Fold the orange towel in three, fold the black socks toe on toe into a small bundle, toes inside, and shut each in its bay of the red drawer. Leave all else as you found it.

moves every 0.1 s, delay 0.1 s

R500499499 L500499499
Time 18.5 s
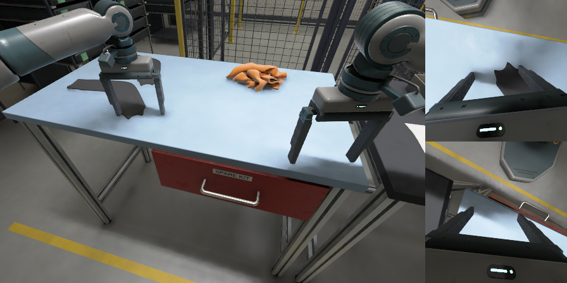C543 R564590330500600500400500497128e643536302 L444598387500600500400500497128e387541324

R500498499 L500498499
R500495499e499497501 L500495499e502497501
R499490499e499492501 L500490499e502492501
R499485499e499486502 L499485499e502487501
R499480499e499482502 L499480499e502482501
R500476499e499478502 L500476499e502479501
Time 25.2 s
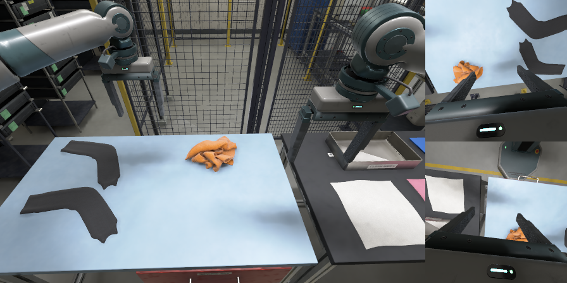C543 R563592334500600501400500507114e642537304 L445599387501600500400501500114e387541324

R472534555507548501494e471510532 L516529511503515496494
R472533554508549503500 L516529509504515496500
R473532553509549503493 L517528507504515496493
R473532552509549505500 L517527507505516496500
R473533553509549506493 L517527507505515496493
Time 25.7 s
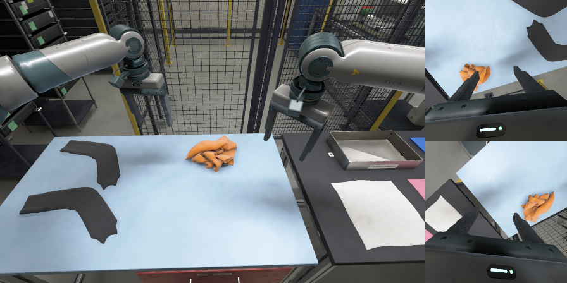C544 R551606357502599510430494571101e630541316 L453612391507600504403506523101e390550325

R473533554509548507500 L517528509505515497500
R473533554509548508493e464521525 L517528509505515497493e509517504
R473533554509548509500 L517528509505515497500e511517505
R473533553509548510493 L517527509505515496493e510519504
R472532553510548511500 L518528508506515496500e510520504
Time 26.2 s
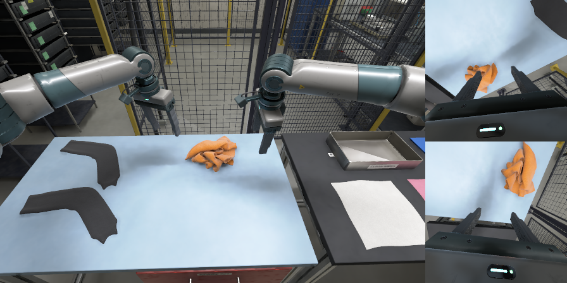C544 R539623383503598521505479598080e612552329 L461627396514599509413509548080e393560327

R473533553510547511493 L518528508506515497493
R473532554510547512500 L517527508506515497500
R473533554510547514493 L517527509506515497493
R473533554510547515500 L517528509507515497500
R473533554510546516494 L518528508507515498494
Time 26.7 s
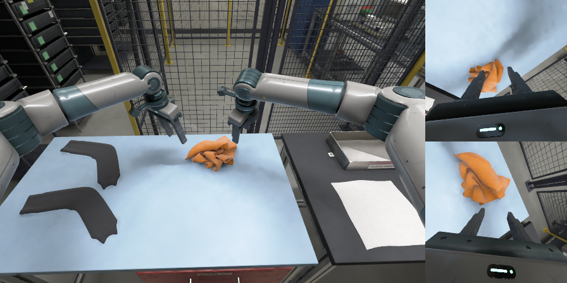C544 R528636405504595530566475571066e597562336 L468638400521597512425508566066e396566327

R473532554510546516500 L518527508507515498500
R473532553511545517493 L518527508507514498493
R474531551511544517500 L517527509507514498500
R475530549511541517500 L516525508507513498500
R482521535508530513500 L511518505505509499500
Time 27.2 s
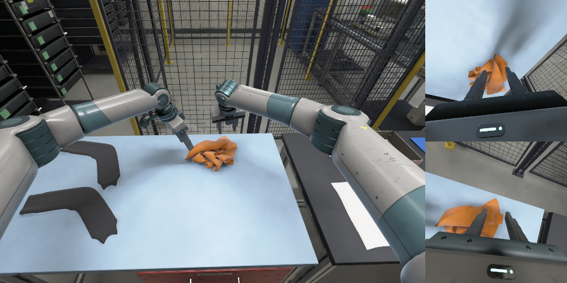C544 R516651428505592539599491508053e573576339 L476650404527595516442503581053e401575328

R491511517505516507500
L502501500502502500500
hold
R501498499
hold
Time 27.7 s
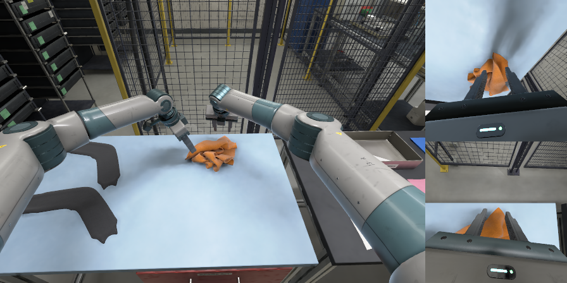C544 R513655435506590543599500488053e561580339 L478654405529594518448500585053e403579328

hold
hold
hold
R502498497 L501498498
R502497496 L501497497
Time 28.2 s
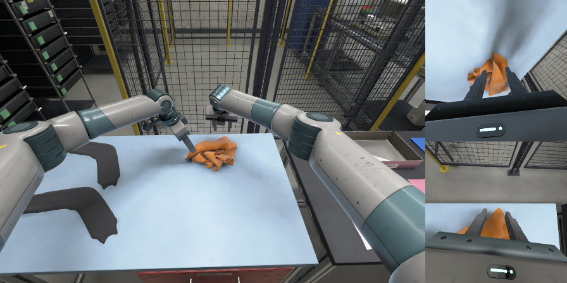C544 R513655436506590543599500488053e561580339 L478654405529594518447500585053e404579328

hold
hold
R501498498
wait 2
R505515504502499500497 L493513494500501500487e499506498
R509530508503497500500 L486527490500503500483e494513494
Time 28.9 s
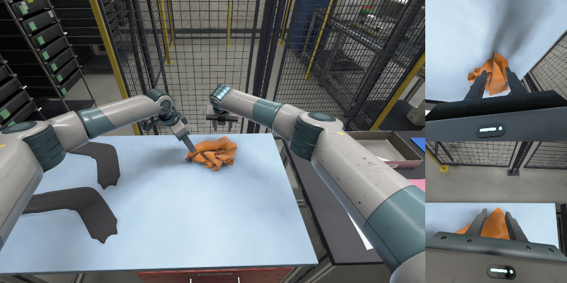C544 R513655435505590543599500488052e562580339 L478654405529594518447500585053e403578328

R510539509503496500500 L486535491500503500500
R507534507 L494531496500503500500
R504526503502498500500 L505525502
R503520500 L513519505
R502511498 L512511504
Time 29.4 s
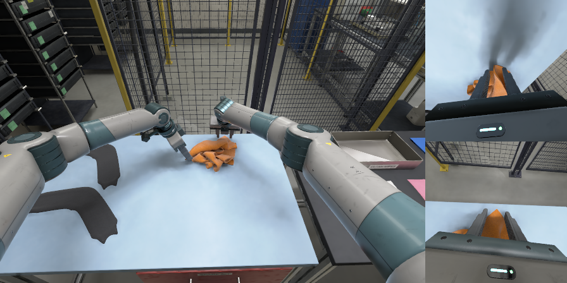C544 R516670439504589546600500492050e558587337 L475667403530594517451500587036e403584326

L507504502
hold
hold
hold
hold
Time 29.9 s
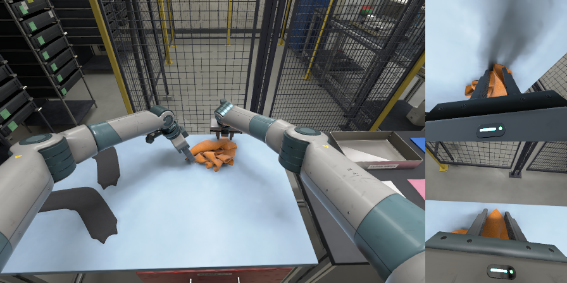C544 R516672439504588547600500492050e556589336 L477669404530594517451500587036e407586327

hold
R501499497500500500490 L501498499500500500493
R500499496500500500490 L502498500500500500486
R501500496500500500490
R501500496500500500490 L502499500500500500490
R502500495500500500490 L502499500500500500490
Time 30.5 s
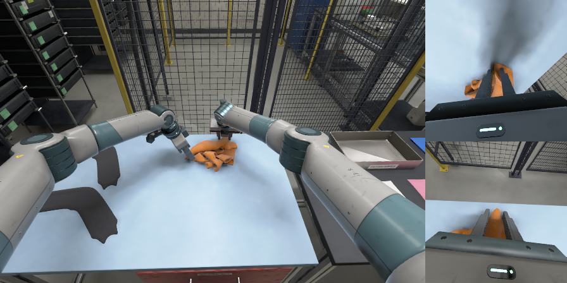C544 R516672439504588547600500492031e557589336 L478669405530594517451500587012e407586327

R502501495500500500490 L502499500500500500496
R502501495499500500490 L503499500
R502501496499500500490 L503499499501500500495
R501501495499500500491 L502499500
R500502495500500500495 L501499500
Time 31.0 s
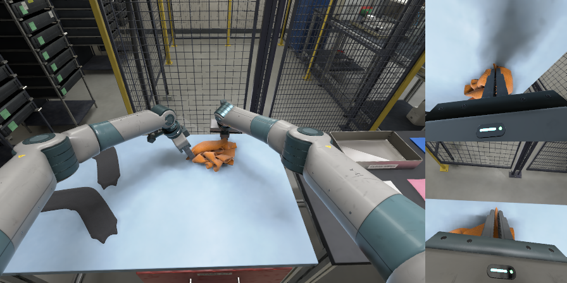C544 R516672438504588547600500492010e558589336 L479669405530594517451500587003e408586327

R500501495500500500495 L501498500500500500500
hold
hold
hold
R502479491498503502490 L499477497501502500500
R504458486497505505500 L497455496502504500500
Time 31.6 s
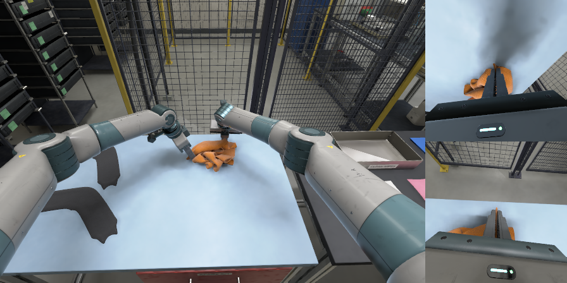C544 R516672438504588548600500492006e559589336 L479669406530594517451500587003e408586327

R506438484497507507500 L496437496503506500500e481467502
R507434482497507508500 L497435494503506500500
R506434482496508507500 L497436495503506500500
R506435483496508507500 L497437496503506499500
R505435483496509507500 L496437496503507500500
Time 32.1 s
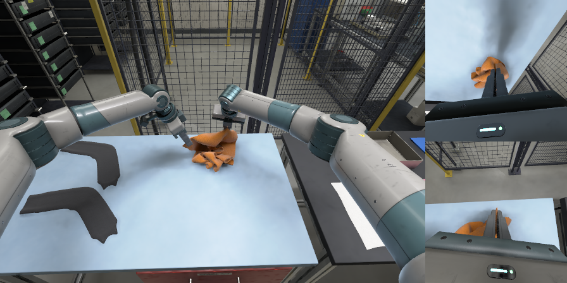C544 R518650431500590544598508483005e575580338 L477646404531593519457496590003e400574328

R506436481496509508500 L496437496504507500500e490469500
R506436479496509509500 L496438495504508500500e491467500
R507436478495510509500 L496438496504508500500
R506437477494511509500e516470499 L496439496504508500500
R506437477494511508500 L497439496505508500500
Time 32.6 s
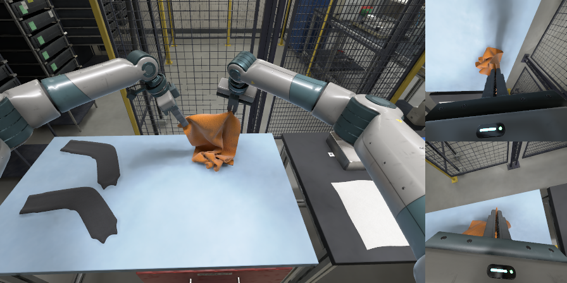C544 R521620422494592539593519468005e588565338 L475616403534592521468490594003e393557327

R505438477494511508500 L497440496505508500500
R505439476494511508500 L497441496505508500500
R505439476494511508500 L497442496505508500500
R505440476494511508500 L498443496505508500500
R505442477494511508500 L498443497505508500500e504473500
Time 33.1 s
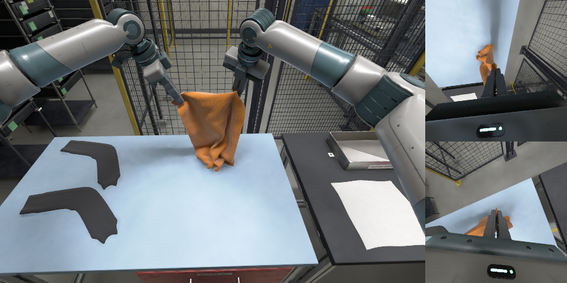C544 R523597413489594533584526453005e593555338 L474593402536590524479483596003e391548325

R504442477494511508500 L498443497505508500500e504472499
R504442477494511507500 L498444496505508500500
R505445478494510506500 L498447496505507500500
R504461484496507504500 L498463497
R503479492 L498481498502502500500
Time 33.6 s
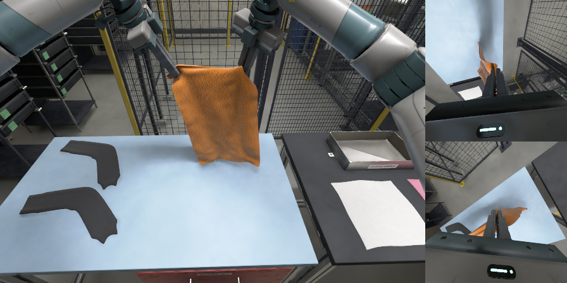C544 R524573404483595526573530438005e595544336 L473569401539588526490476597003e391537324

hold
hold
hold
L499499499
hold
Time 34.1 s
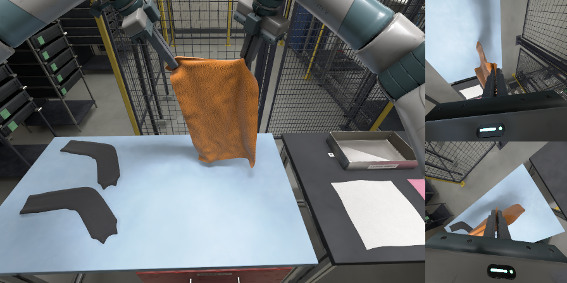C544 R524569402483595525570530436005e595541336 L473564401540588526492475596003e392534324

hold
hold
hold
hold
hold
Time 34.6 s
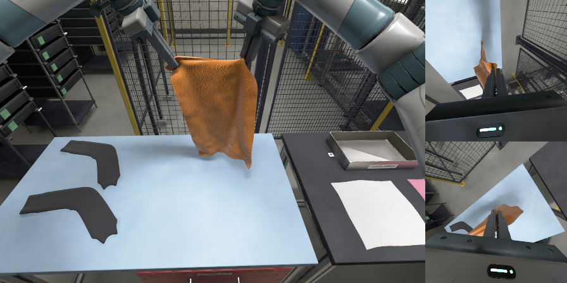C544 R524568402483595525570530436005e595541336 L473564401540588526492475596003e392534324

hold
hold
hold
hold
hold
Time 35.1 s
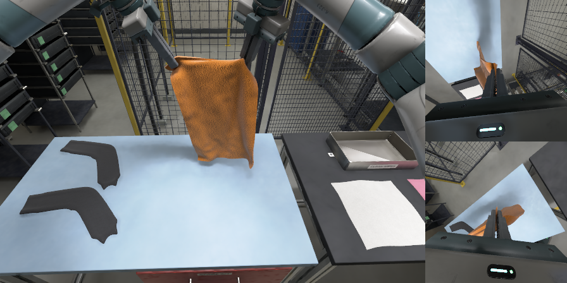C544 R524568402483595525570530436005e595541336 L473564401540588526492475596003e392534324

hold
hold
hold
hold
hold
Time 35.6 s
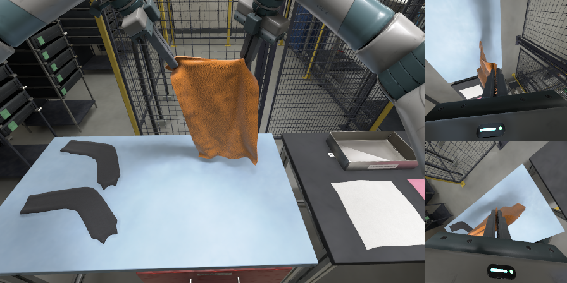C544 R524568402483595525570530436005e595541336 L473564401540588526492475596003e392534324

hold
hold
hold
hold
hold
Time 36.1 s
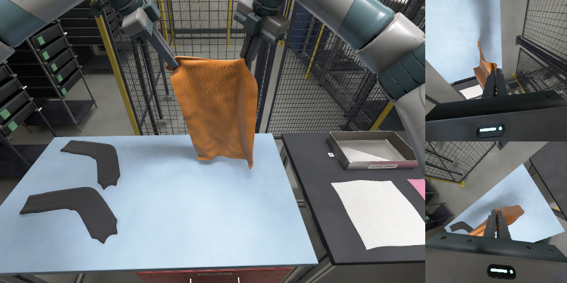C544 R524568402483595525570530436005e595541336 L473564401540588526492475596003e392534324

hold
hold
hold
hold
hold
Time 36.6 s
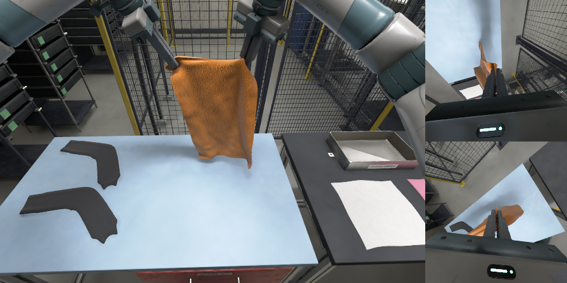C544 R524568402483595525570530436005e595541336 L473564401540588526492475596003e392534324

hold
hold
hold
hold
hold
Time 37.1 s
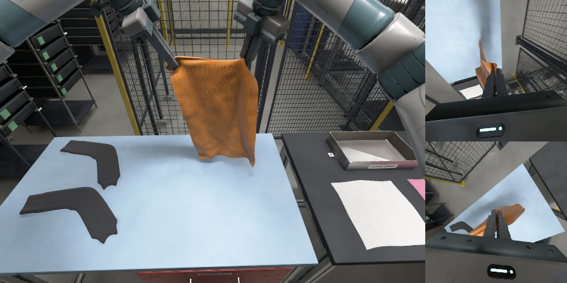C544 R524568402483595525570530436005e595541336 L473564401540588526492475596003e392534324

hold
hold
hold
hold
hold
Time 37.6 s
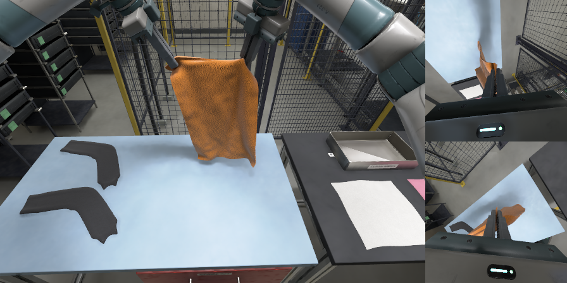C544 R524568402483595525570530436005e595541336 L473564401540588526492475596003e392534324

hold
hold
hold
hold
hold
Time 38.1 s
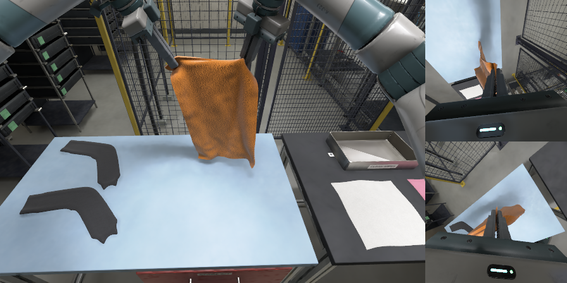C544 R524568402483595525570530436005e595541336 L473564401540588526492475596003e392534324

hold
hold
hold
hold
hold
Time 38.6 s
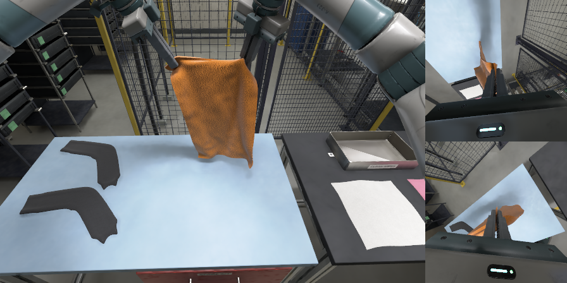C544 R524568402483595525570530436005e595541336 L473564401540588526492475596003e392534324

hold
hold
hold
hold
hold
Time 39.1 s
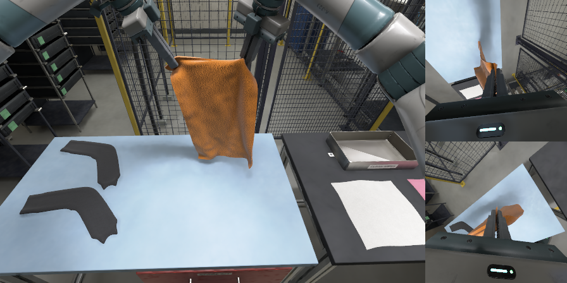C544 R524568402483595525570530436005e595541336 L473564401540588526492475596003e392534324

hold
hold
hold
hold
hold
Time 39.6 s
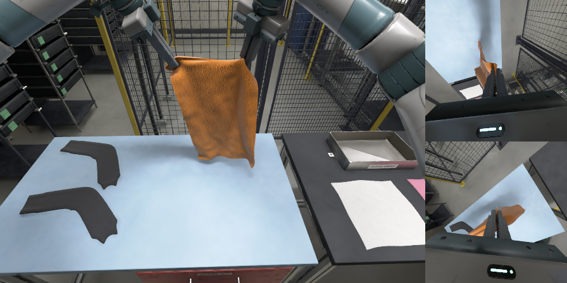C544 R524568402483595525570530436005e595541336 L473564401540588526492475596003e392534324

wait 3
R501505499
R500512499
R499519499
R499518499
R500513499
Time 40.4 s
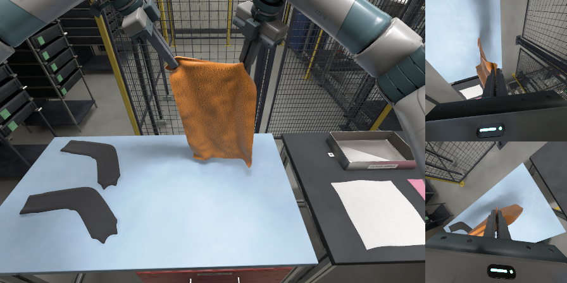C544 R523572402483595525570530436005e596543336 L473564401540588526492475596003e392534324

hold
hold
hold
hold
hold
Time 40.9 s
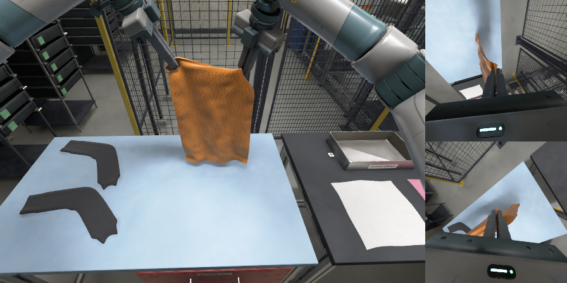C544 R523576402482595525570530435005e596546336 L473564401540588526492475596003e392534324

hold
hold
hold
hold
hold
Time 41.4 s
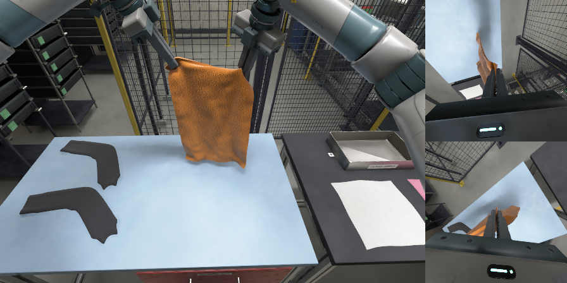C544 R523576402482595525570530435005e596546336 L473564401540588526492475596003e392534324

hold
hold
hold
hold
hold
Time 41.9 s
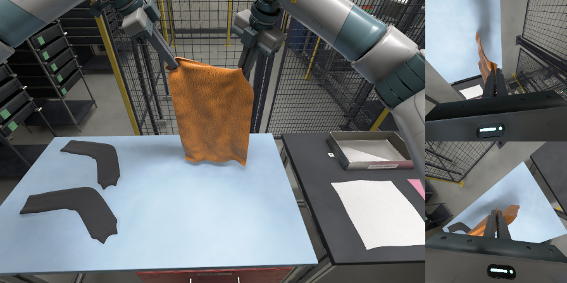C544 R523576402482595525570530435005e596546336 L473564401540588526492475596003e392534324

hold
hold
hold
hold
hold
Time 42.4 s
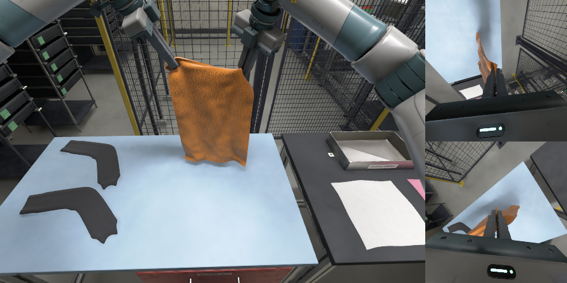C544 R523576402482595525570530435005e596546336 L473564401540588526492475596003e392534324

hold
hold
hold
hold
hold
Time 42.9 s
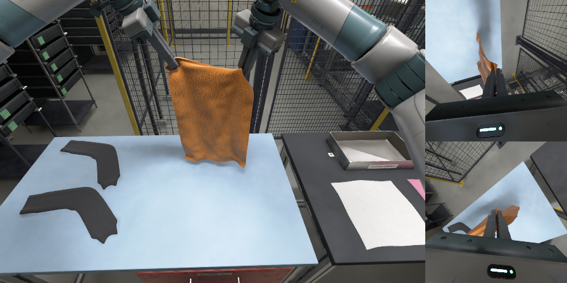C544 R523576402482595525570530435005e596546336 L473564401540588526492475596003e392534324

hold
hold
hold
hold
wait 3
R503511486 L499512486499500500500
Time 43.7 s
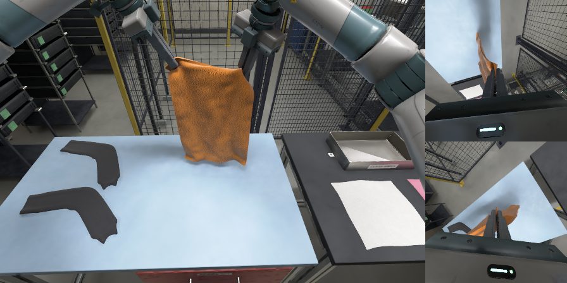C544 R523576402482595525570530435005e596546336 L473564401540588526492475596003e392534324

R504523473499500500500 L500524473
R504532461497500500500 L501533460498500500500
R504531456496500500500 L502533454497500500500e477517489
R504528451495500500500 L501530448495501500500
R504526448495500500500 L501530445494501500500
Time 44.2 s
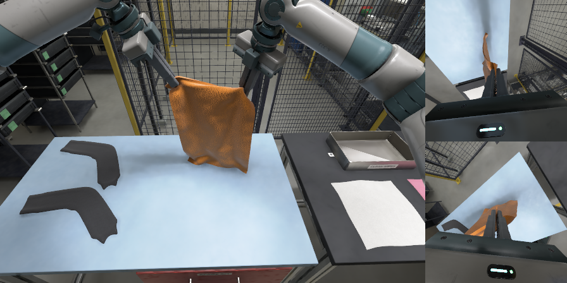C544 R524586389483596523570528435005e603552334 L474574388540588525492477597003e385540321

R504526446494500500500 L501529442494502500500
R503527446493500500500 L501530442493502500500
R503529447492500500500 L500533442493502500500e483515488
R503532449492499500500 L500536443493501500500
R503536450493499499500 L501540444493501500500
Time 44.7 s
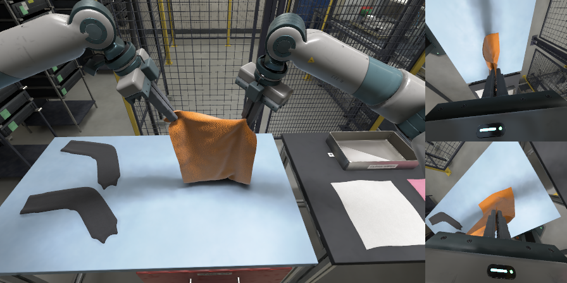C543 R525599367482597515570523433005e611561330 L475588364540590516494485599003e375546315

R502539452493499499500 L501543446492502500500
R502541454493500499500 L501546447492502500500
R502542455492500500500 L501548448492502500500
R503543456492500500500 L501549447492501500500
R503543455492499500500 L501549447492501500500e491526490
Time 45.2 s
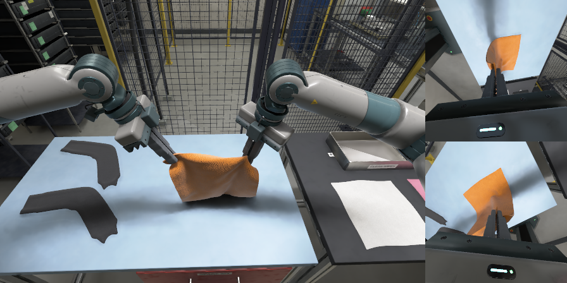C543 R525616347483598505571516432005e616572326 L475607341540591506497495600003e369555310

R503544455493499500500 L502548447493501499500
R502544455493499500500 L501548447493502499500
R502544456493500500500 L501549447493502500500
R502544456493500499500 L501549447492502500500
R502543456493500499500e505527485 L501549447492501500500
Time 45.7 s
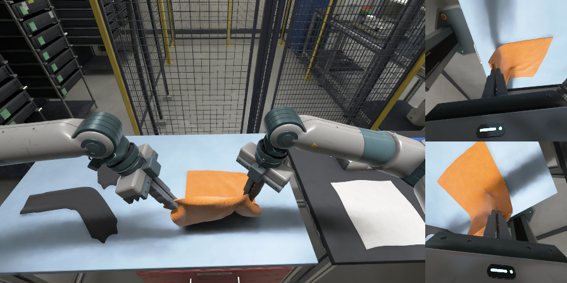C543 R526636328483598494572509431005e620585320 L476628320541591496499505600003e365568306

R502543456493499500500 L501549447492501500500
R502543456493499500500 L501549447493501500500
R502541458493499500500 L501546449493502500500
R502529471 L501532463
hold
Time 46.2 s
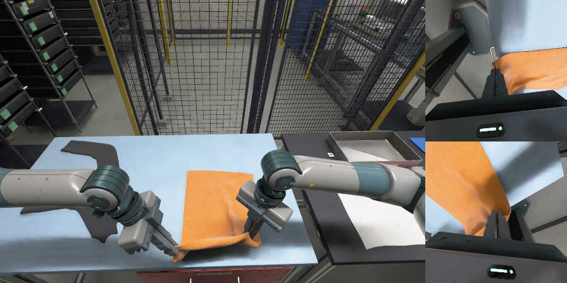C543 R526655309483597484573501431005e621598312 L476649298541590486501515599003e365583300

R501504496
hold
hold
hold
hold
R506498510507502494500 L504499515497498500500
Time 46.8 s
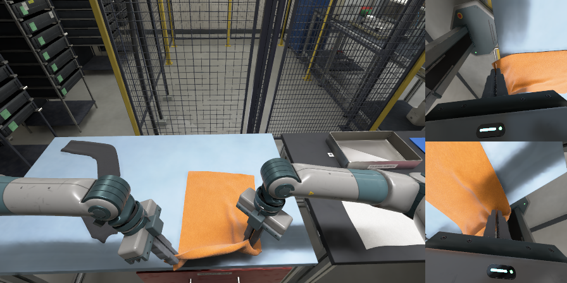C543 R526657307483597483573500432005e622601310 L476652296541590485501516599003e365586299

R511498520514504488500 L508499534494497501500
R514497527520505484500 L511499549492496501500e519490524
R514498529521505483500 L512499552491495502500
R513499530520505483500e472496521 L511501550490494502500
R511501531519504483500e469489525 L509504547488494502500
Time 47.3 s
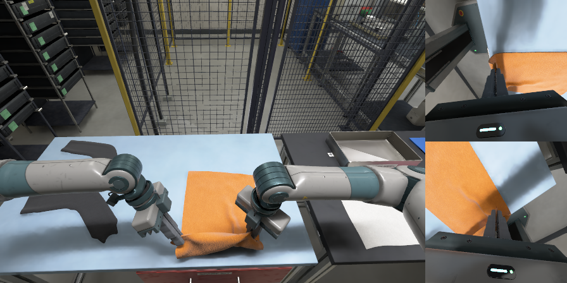C543 R531657316501600505569503428005e613599317 L480652312540589478496526596003e372583308

R508504534518503482500e464484528 L507510542485494502500
R505507537516502482500e460479530 L505515539483493503500
R503510538514502482500e457474531 L503519536482493504500
R503512537512502482500e456473529 L503521533482493505500
R503514532510501485500e463482521 L502521527485494504500
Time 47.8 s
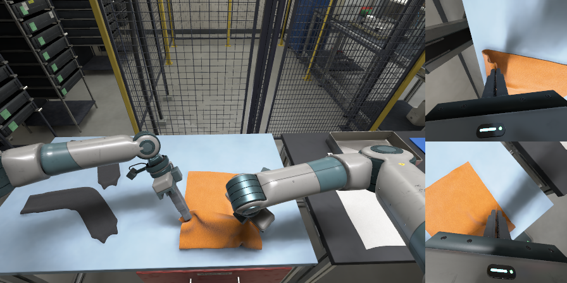C543 R534660332528592529567503426005e596590330 L482658331539583460486549586003e385587316

R502517525507501489500 L502521521488495504500
R502520518505500493500 L501522515492496503500
R502520513504500495511 L501520512495498502510
R503514505 L501514507497499501505
R505507498501500499522 L500506504499499501503
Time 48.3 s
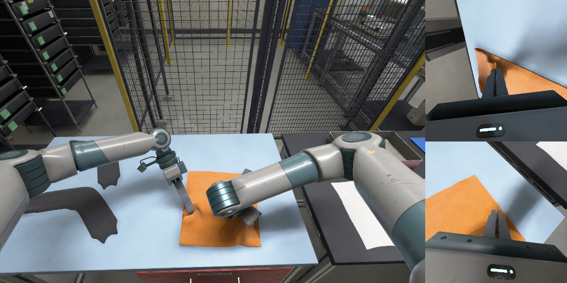C543 R535668342541583537567500426016e587591332 L483667339539577449479561576012e395593320

R506501494
R507499492500500500516 L500498500501500500507
R507499491 L500497500
R507497492 L499495501500500500503
R505486494 L495487506500500500500
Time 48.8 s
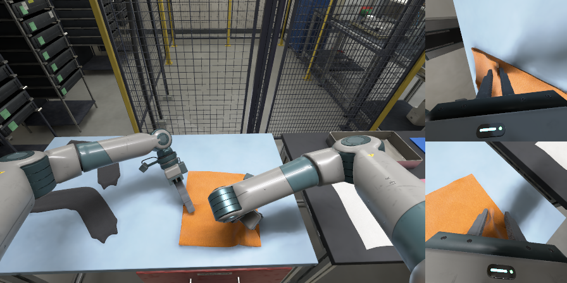C543 R537670340542583537567500426048e589592332 L483668340539577449478562576020e396593320

R503475497499500501504e505477507 L491479512501501500504
R502470504496500505500e515469506 L490475519503505497500
R503475511492501509500e528466502 L492479522506509494504
R505484520486501516500 L496486527509515491500
R505490528482501521500 L499491529512519489505
